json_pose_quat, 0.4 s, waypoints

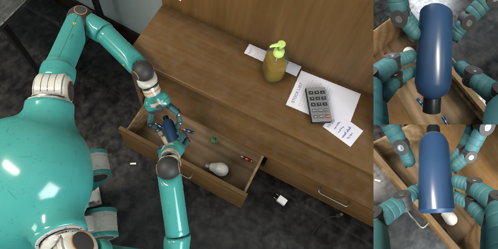R 476 110 465, 15 65 -74, 94 14 32, 36, tips 0 -28 145, 12 26 146, -12 26 146. L 469 161 457, 20 -62 -76, -98 -14 -14, 48, tips 0 33 145, 12 -32 147, -12 -32 147. Camera 454 -391 1737, 6 40 -92, 98 -21 -3
{"right": {"position": [0.476, 0.110, 0.465], "rotation": [0.149, -0.569, -0.740, -0.328], "gripper": 0.036, "thumb": [0.000, -0.028, 0.145], "index": [0.012, 0.026, 0.146], "middle": [-0.012, 0.026, 0.146]}, "left": {"position": [0.469, 0.161, 0.457], "rotation": [0.171, 0.693, -0.634, 0.299], "gripper": 0.048, "thumb": [0.000, 0.033, 0.145], "index": [0.012, -0.032, 0.147], "middle": [-0.012, -0.032, 0.147]}}

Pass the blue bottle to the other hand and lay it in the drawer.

{"right": {"rotation": [0.149, -0.569, -0.739, -0.328], "gripper": 0.022, "thumb": [0.000, 0.000, 0.134], "index": [0.012, 0.005, 0.139], "middle": [-0.012, 0.005, 0.139]}, "left": {"position": [0.469, 0.161, 0.458], "gripper": 0.025, "thumb": [0.000, 0.024, 0.145], "index": [0.012, -0.028, 0.147], "middle": [-0.012, -0.024, 0.146]}}
